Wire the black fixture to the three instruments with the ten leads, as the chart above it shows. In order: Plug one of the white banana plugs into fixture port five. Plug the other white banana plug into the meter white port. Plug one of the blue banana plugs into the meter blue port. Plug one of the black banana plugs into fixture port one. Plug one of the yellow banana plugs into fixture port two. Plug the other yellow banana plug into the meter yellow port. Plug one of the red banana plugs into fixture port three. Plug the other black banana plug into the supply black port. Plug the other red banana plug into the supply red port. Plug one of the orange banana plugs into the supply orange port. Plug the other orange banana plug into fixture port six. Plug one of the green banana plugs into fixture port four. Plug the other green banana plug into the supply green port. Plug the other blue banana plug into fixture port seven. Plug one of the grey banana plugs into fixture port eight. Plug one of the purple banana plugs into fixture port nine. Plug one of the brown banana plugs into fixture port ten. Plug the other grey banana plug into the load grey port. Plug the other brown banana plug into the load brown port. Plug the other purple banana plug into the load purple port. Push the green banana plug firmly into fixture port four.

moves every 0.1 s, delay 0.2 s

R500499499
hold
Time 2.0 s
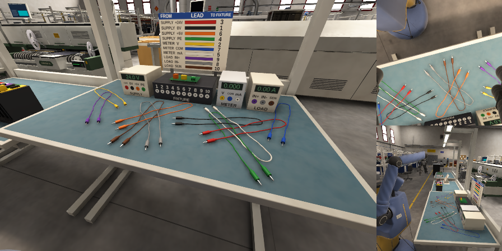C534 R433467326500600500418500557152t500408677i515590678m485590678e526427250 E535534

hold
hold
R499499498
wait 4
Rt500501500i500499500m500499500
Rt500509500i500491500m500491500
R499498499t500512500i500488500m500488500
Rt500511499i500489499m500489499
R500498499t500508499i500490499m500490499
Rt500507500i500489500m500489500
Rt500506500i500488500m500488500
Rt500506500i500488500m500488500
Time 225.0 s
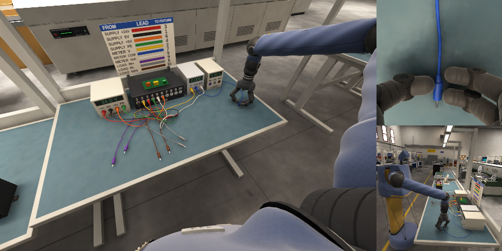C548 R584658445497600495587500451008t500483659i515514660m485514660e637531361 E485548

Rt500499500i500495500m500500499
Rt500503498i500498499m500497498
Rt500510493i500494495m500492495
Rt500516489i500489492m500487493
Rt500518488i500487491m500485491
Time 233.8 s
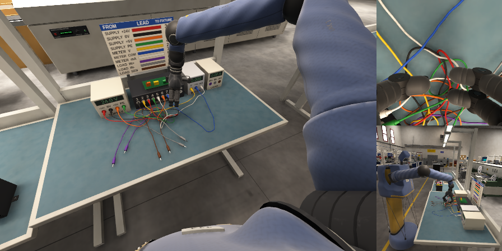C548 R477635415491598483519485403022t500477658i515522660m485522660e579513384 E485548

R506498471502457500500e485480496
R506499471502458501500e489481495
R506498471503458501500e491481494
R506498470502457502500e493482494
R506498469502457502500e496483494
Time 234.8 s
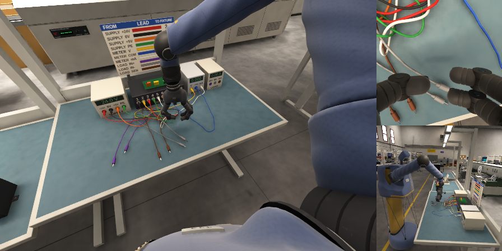C548 R485636385506600494598495520022t500477658i515522660m485522660e573495379 E485548

R504525476499461503500e499512505
R502530483499466502500e495514507
R501528490499475502500
R500521495499487501500e501520508
R501512498e506520507
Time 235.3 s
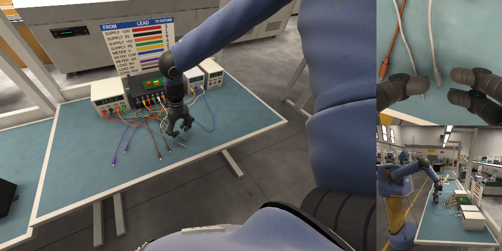C548 R487649374505600497565499576022t500477658i515522660m485522660e572501381 E485548

R500504499500499500500e506513504
Re503505501
hold
hold
hold
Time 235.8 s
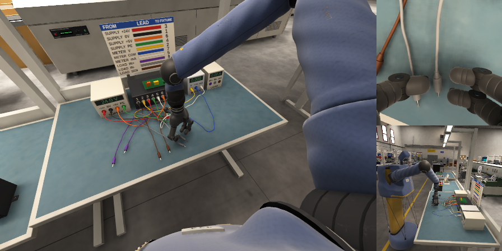C548 R487653374505600496562500579022t500477658i515522660m485522660e573506383 E485548

R500504497500495500500
R500509496500489500500
R499511497500491500500
R499509498500495500500
R500505498
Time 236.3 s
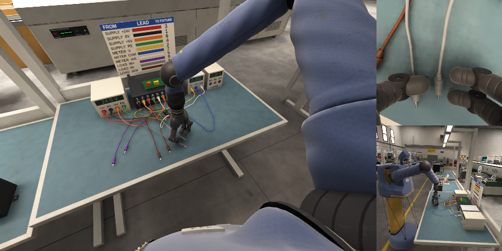C548 R487656373505600497553500585022t500477658i515522660m485522660e571508384 E485548

R500501499
hold
hold
hold
Rt500505500i500495500m500495500
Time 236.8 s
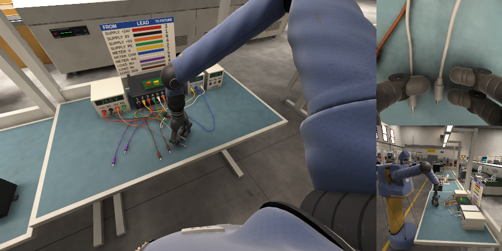C548 R487658373505600497552500585022t500477658i515522660m485522660e571509384 E485548

hold
Ri500495500m500495500
Rt500503500i500495500m500495500
Rt500503500i500495500m500495500
Rt500503500i500495500m500495500
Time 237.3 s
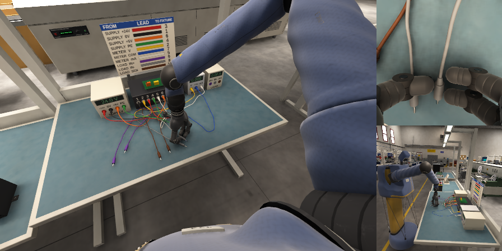C548 R487658373505600497552500585011t500482658i515516660m485516660e571509384 E485548

Rt500504500i500495500m500495500
Rt500498500i500495500m500501500
Rt500500499i500499499m500499499
Rt500508495i500493496m500493496
Rt500516491i500489493m500487494
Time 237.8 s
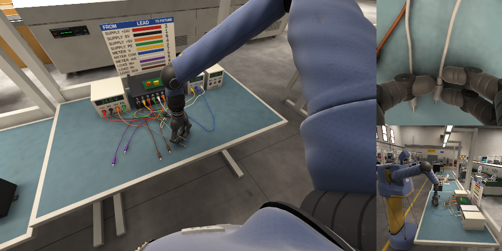C548 R487658373505600497552500585007t500482659i515511661m485513660e571509384 E485548

Rt500519489i500485491m500485492
hold
Rm500485491
Rm500484491
hold
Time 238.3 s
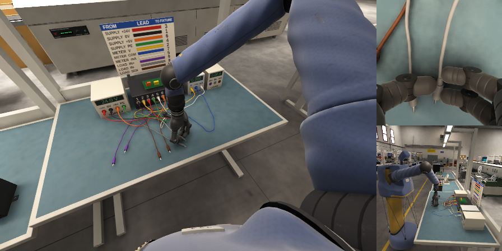C548 R487658373505600497552500585003t500486658i515511660m485512660e571509384 E485548

hold
R499492499
R499482499500502500500
R499468499501512499500e509482493
R499458500502524499500e511475489
R498455504502534498500
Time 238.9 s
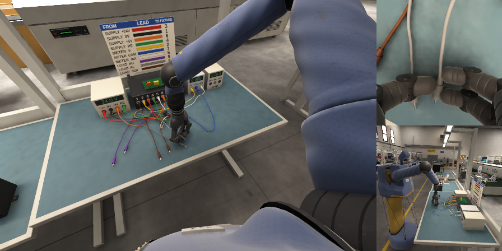C548 R487653373505600497555500584003t500486658i515511660m485512660e573504382 E485548

R499459509501540497500
R497466517501542497500
R497475524500543497500e504496497
R496483528500543496500
R496489529500543496500
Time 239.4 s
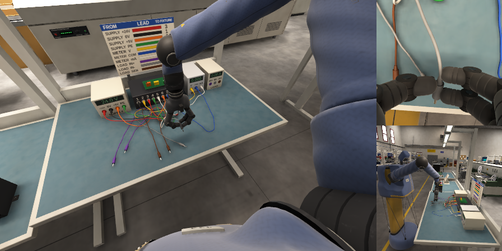C548 R487631380506600495597495523003t500486658i515511660m485512660e578496378 E485548

R497494530500542496500
R497497530500543497500
R497499529499543497500e502516506
R497499529499543497500e503516506
R497499528499542498500e505518506
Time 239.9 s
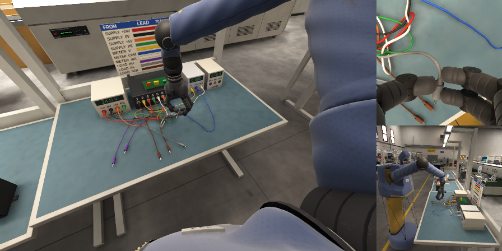C548 R485629395506599488588489454003t500486658i515511660m485512660e579502380 E485548

R497499528498542499500e508521506
R498500529498543499500e510522505
R498500529498543499500e510523505
R497501529498543500500e512523504
R496503530498543500500
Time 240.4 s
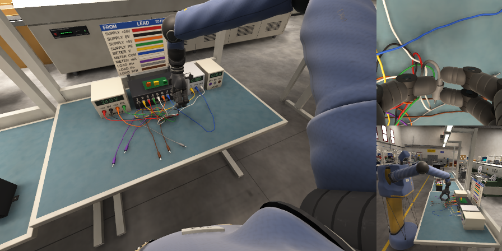C548 R484629411497598482528483406003t500486658i515511660m485512660e583512383 E485548

R496507529498542501500
R494511530498542501500
R493517530498543502500
R492522529499542502500e511532503
R492525525500537502500
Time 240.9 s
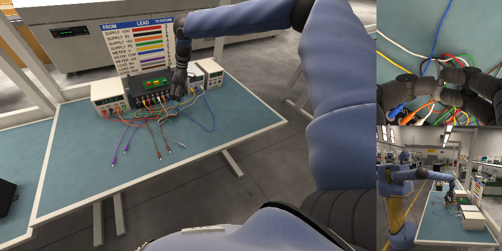C548 R482633427482597484453478414003t500486658i515511660m485512660e589527385 E485548

R491525519500529502500
R492520513501518502500
R494513508501508501500
R497505503
R498501500501501500500
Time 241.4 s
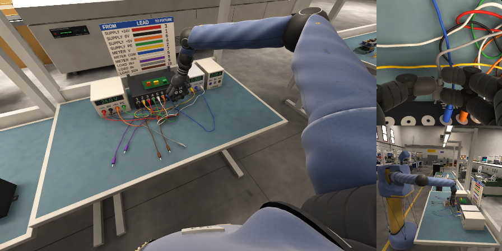C548 R478645439474596494417474450003t500486658i515511660m485512660e590538386 E485548

hold
hold
hold
hold
hold
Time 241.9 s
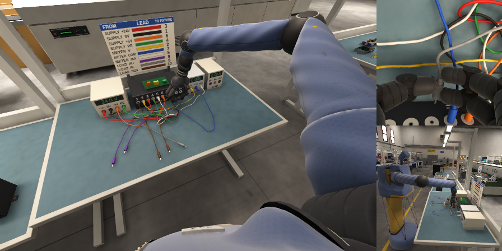C548 R477646440474596495417475451003t500486658i515511660m485512660e590539386 E485548

R499498498
hold
R499498499
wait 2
R502496493
R505494487
R511490478501500499500
R517488470501501498500e522492492
R524487465502502495500e523488491
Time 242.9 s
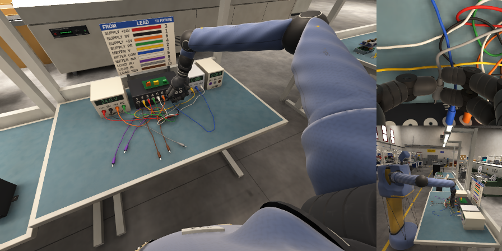C548 R479645436474596495416475451003t500486658i515511660m485512660e594538385 E485548

R530490463502503493500e524489490
R535494465503504491500e522490490
R537500471503504490500
R529512488503503490500
R519524504502503491500
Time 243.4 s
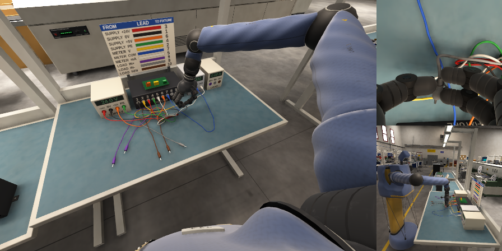C548 R494641419484599502412487455003t500486658i515511660m485512660e607532379 E485548

R506528515501503493500
R496522519501502495500
R493514515
R495507509e487504505
R498502503501500499500
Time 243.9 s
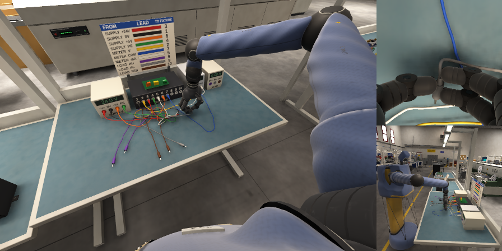C548 R500653424497600505409499459003t500486658i515511660m485512660e599536383 E485548

hold
hold
hold
R499500499
R499502499
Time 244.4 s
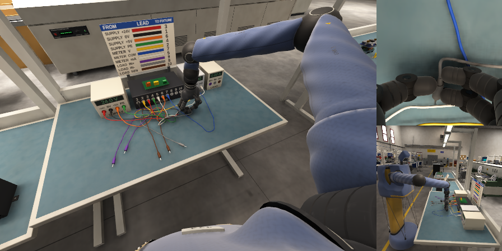C548 R500655426498600505409500459003t500486658i515511660m485512660e598536384 E485548

R500504499
R500504499
R500504499
R499504499
R499505499
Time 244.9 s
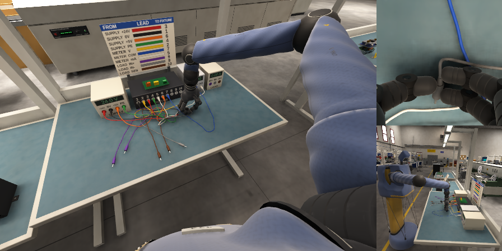C548 R500658426498600505409500459003t500486658i515511660m485512660e597537384 E485548

R499498499
R500497499
hold
hold
hold
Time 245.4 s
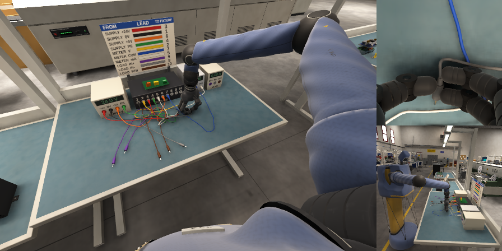C548 R500658426498600505409500459003t500486658i515511660m485512660e597538384 E485548

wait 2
Rt500517489i500485491
Rt500514491i500488493m500488493
Rt500504497i500498497m500498497
Rt500494500i500508499m500507499
Rt500491501i500510500m500510500
Rt500490501i500510500m500510501
Rt500495501i500506501m500506501
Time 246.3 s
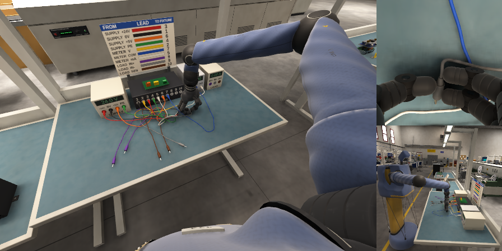C548 R500658426498600506409500459013t500481658i515517659m485517659e597538384 E485548

Rt500499500i500502500m500501500
hold
R499494499i500499500
R499487499
R499484499e500491499
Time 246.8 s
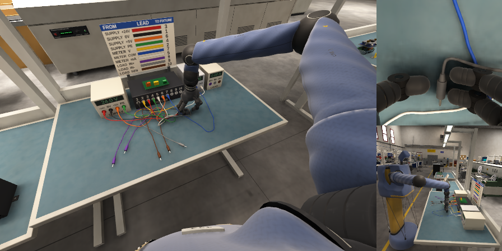C548 R500657426498600505409500459023t500477658i515522660m485522660e597538384 E485548

R499485498e501486498
R499489498e499490499
R500494499
hold
hold
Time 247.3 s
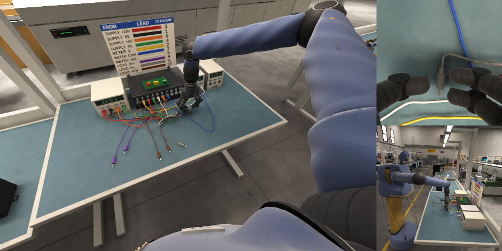C548 R500652426498600506409500459022t500477658i515521660m485522660e597532383 E485548

R499500498500501500500
R499500498500503500500
R499501498500505500500
R500501498500506500500
R500501498500505500500
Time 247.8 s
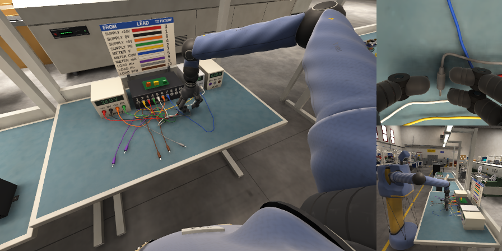C548 R500652426498600505407500462022t500477658i515521660m485522660e597533383 E485548

R500501498500503500500
hold
R499499499
hold
hold
R498503498501496500500
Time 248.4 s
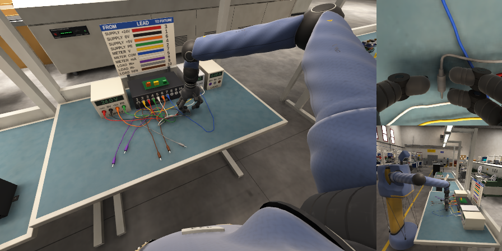C548 R500653425498600505406500467022t500477658i515521660m485522660e597534383 E485548

R497508497501492500500
R498510497501493500500
R499509498500496500500
R499505498
hold
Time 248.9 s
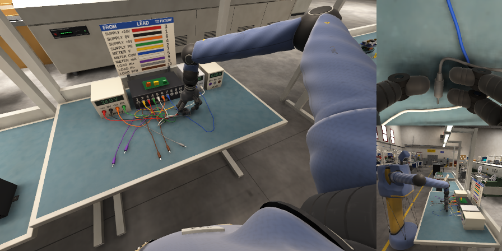C548 R499657425497600506409500459022t500477658i515521660m485522660e597536384 E485548

hold
hold
Rt500505500i500495500m500495500
hold
Ri500495500m500495500
Rt500503500i500495500m500495500
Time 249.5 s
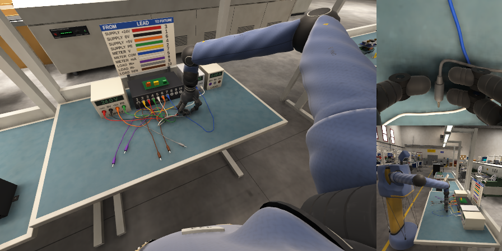C548 R499658425497600506409500459014t500481658i515517660m485518660e597537384 E485548

Rt500503500i500495500m500495500
Rt500503500i500495500m500495500
Rt500504500i500495500m500495500
Rt500499500i500495500m500501500
Ri500495500m500501500
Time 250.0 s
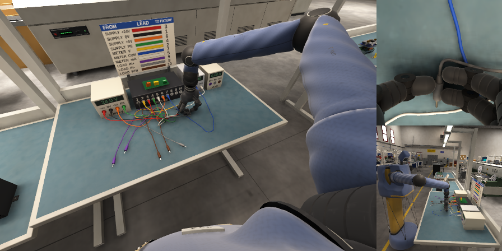C548 R499658425497600506409500459005t500484659i515511660m485512661e597537384 E485548

Ri500494499
Ri500494500
Rt500502499i500499499m500499499
Rt500505498i500498498m500497499
hold
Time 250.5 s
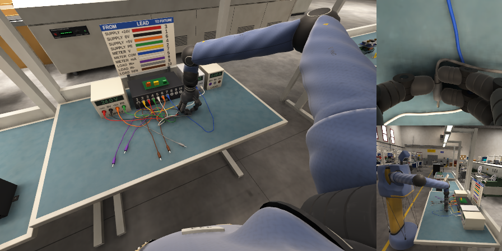C548 R499658425497600506409500459005t500483659i515507661m485513660e597537384 E485548

Rt500505498i500497498m500496498
hold
hold
R500491499t500505498i500496498
R499482499m500496498e502489498
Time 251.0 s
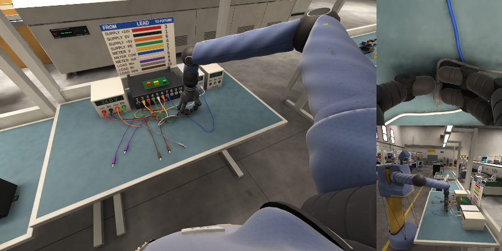C548 R499658425497600506409500459004t500484659i515508661m485513660e597537384 E485548

R498468500499501502500t500506497i500495497m500495498
R494457501498501504500
R484454506497502507500t500507496i500494496m500494497
R472462512495503509500i500493496
R462483519494503510500t500508496m500493497e485504506
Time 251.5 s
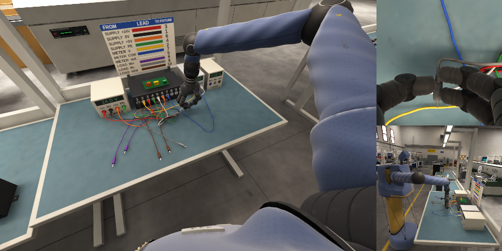C548 R496641426491600504408493460003t500484659i515508661m485513660e600529382 E485548

R459503524495503510500
R467518523496503508500
R478523520498502507500t500509495i500492496m500492496
R489520514
R495513508t500510494i500491495m500491495
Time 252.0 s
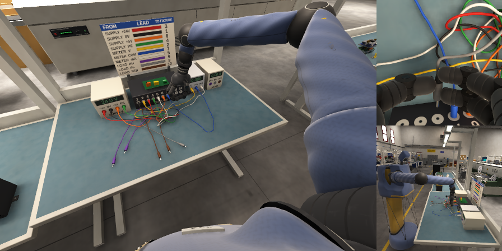C548 R479643437476597495409476466003t500484659i515507661m485512661e591536386 E485548

R497506502
R498501500t500512494i500490495m500490495
hold
Rt500513493i500489494m500489494
hold
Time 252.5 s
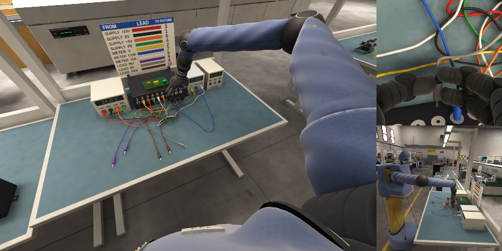C548 R477646440475597496409475466003t500485659i515507661m485512661e589538386 E485548

Rt500514492i500488493m500488494
R498499501501500501500
R496499506502499502500t500515491i500487492m500487493
R495499510502499502500
R494499511502499501500t500516490m500486492
R494499510
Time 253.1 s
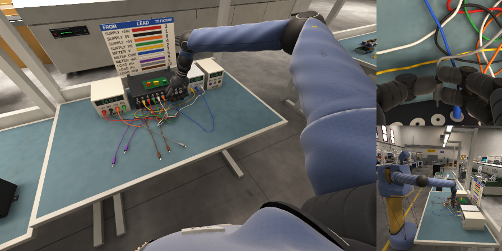C548 R476647443472596498410473465002t500485660i515507661m485512661e589539387 E485548

R494499509t500517489i500486491m500485492
R495499508e487499503
R495498507t500518488i500485490m500485491
R496498509
R496499509t500519488i500484490m500484491
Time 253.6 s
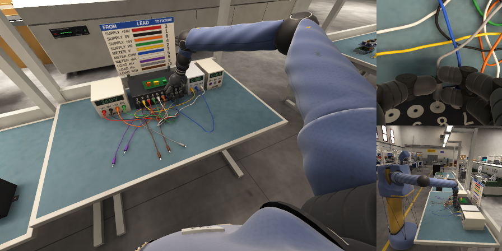C548 R473647448472596498411473464002t500485660i515507662m485512661e584539388 E485548

R496499510
R495498511t500519487i500483489m500483490
R495499510
Rt500520486m500482489
R497499506
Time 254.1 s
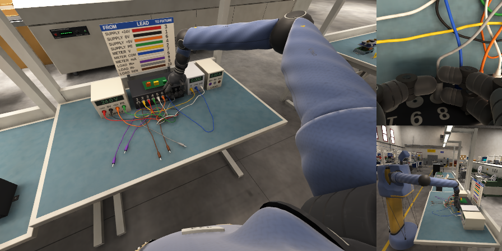C548 R472647451472596498411474464002t500485660i515507662m485513662e581539389 E485548

R499499502
R500499500
hold
hold
R499498498
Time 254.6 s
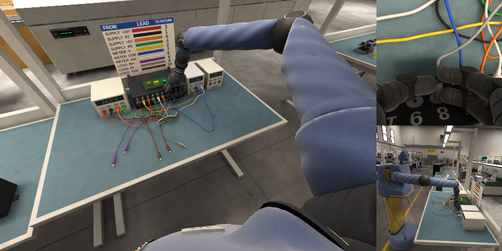C548 R472647451472596498411474464002t500485660i515507662m485513662e582539389 E485548

hold
hold
hold
hold
Rt500515489i500488491m500487491
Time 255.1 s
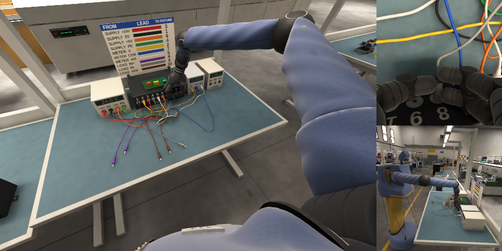C548 R472647450472596499411473464002t500485660i515507662m485512662e583539388 E485548

Rt500504495i500501496m500498496
Rt500494499i500512498m500507498
Rt500491500i500514499m500509499
Rt500490500i500513500m500509500
R500498499t500495500i500506500m500505500
Rt500499500i500502500
hold
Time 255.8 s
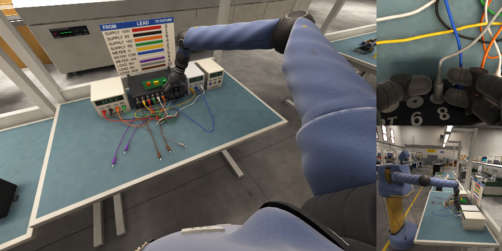C548 R472646450472596499411473464022t500477659i515521660m485521660e583539388 E485548

R501493496
R504486493m500500501
R503478484500495499500
R499472475500489499500
R488475465500481498500m500499500
